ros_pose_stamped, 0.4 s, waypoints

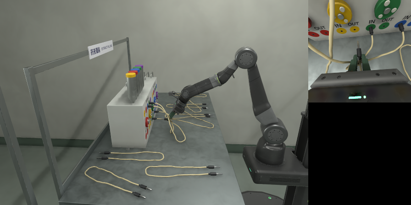R 640 -155 92, 57 -3 -82, -3 -100 1, 13. Base. Camera 547 1106 686, 14 -92 -36, -99 -13 -5
pose: {position: {x: 0.6399, y: -0.1552, z: 0.0923}, orientation: {x: 0.954, y: -0.015, z: 0.298, w: 0.008}}
gripper: {position: 0.0128}
base: {forward: 0.0000, left: 0.0000, turn_left: 0.000}

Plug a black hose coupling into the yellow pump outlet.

pose: {position: {x: 0.6931, y: -0.1470, z: 0.0625}, orientation: {x: 0.955, y: 0.002, z: 0.298, w: 0.003}}
gripper: {position: 0.0000}
